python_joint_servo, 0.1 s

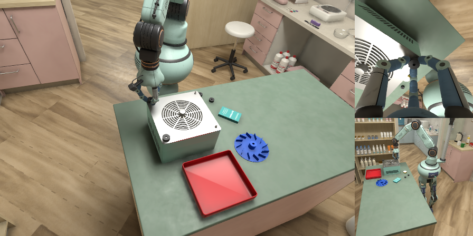R joints 121 33 102 5 47 141, -261 -436 1005, 0 0 -100, -9 100 0, 20, tips 0 -18 147, 15 10 147, -16 8 146. Torso joints 318. Base. Camera -414 -1019 1560, 29 61 -74, 93 -35 7
arm.servo_j([2.106, 0.583, 1.783, 0.086, 0.816, 2.454])
arm.gripper.move(0.020)
arm.move_thumb(0.000, -0.018, 0.147)
arm.move_index(0.015, 0.010, 0.147)
arm.move_middle(-0.016, 0.008, 0.146)
torso.move(0.318)
base.move(0.000, 0.000, 0.000)

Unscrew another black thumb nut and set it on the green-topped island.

arm.servo_j([2.106, 0.584, 1.782, 0.086, 0.815, 1.921])
arm.gripper.move(0.004)
arm.move_thumb(0.000, -0.007, 0.142)
arm.move_index(0.001, -0.001, 0.139)
arm.move_middle(-0.002, 0.002, 0.139)
